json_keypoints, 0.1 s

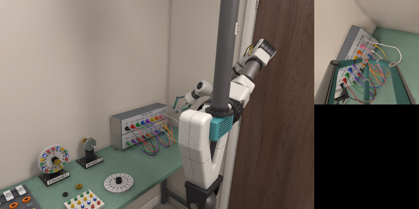R 495 -530 251, 72 -8 -68, -68 7 -73, 19, tips 0 -22 200, 11 6 199, -11 7 200. Base. Camera -272 614 716, 61 -74 -29, -77 -64 2
{"arm": {"points": [408.2, -520.4, 333.6, 508.5, -530.9, 265.7, 481.9, -528.4, 237.2], "thumb": [0.0, -22.1, 199.5], "index": [11.1, 6.4, 199.4], "middle": [-11.2, 6.6, 200.1]}, "base": [0.0, 0.0, 0.000]}

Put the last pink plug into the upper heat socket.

{"arm": {"points": [376.3, -507.3, 345.7, 476.2, -517.5, 277.1, 449.4, -514.9, 248.8], "index": [10.9, 6.1, 199.2], "middle": [-11.2, 6.7, 200.0]}, "base": [-0.1, -0.1, 0.000]}
